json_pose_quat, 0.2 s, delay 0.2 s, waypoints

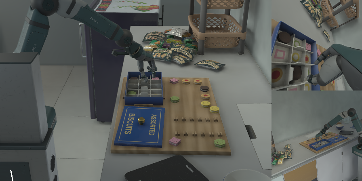R 330 -489 85, -18 -23 -96, 76 -64 1, 22, tips 15 21 124, 15 73 126, 6 43 73. Base. Camera -1228 -470 783, 90 3 -44, 2 -100 -1
{"arm": {"position": [0.330, -0.489, 0.085], "rotation": [0.065, 0.897, 0.416, -0.131], "gripper": 0.022, "thumb": [0.015, 0.021, 0.124], "index": [0.015, 0.073, 0.126], "middle": [0.006, 0.043, 0.073]}, "base": [0.000, 0.000, 0.000]}

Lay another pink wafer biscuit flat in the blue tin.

{"arm": {"position": [0.375, -0.550, 0.083], "rotation": [0.030, 0.947, 0.316, -0.050], "thumb": [0.015, 0.020, 0.124], "middle": [0.006, 0.044, 0.073]}, "base": [0.000, 0.000, 0.001]}
